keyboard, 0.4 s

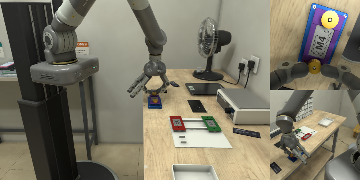R 98 418 991, 0 100 0, -98 0 -19, 18, tips 0 -22 158, 30 121 160, 0 19 160, -30 124 157. Camera 459, 0 38 93, 100 1 0

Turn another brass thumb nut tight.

> q1 x3 thumb 0 0 -1 index 0 -5 4 middle 0 -1 -1 ring 0 -6 5
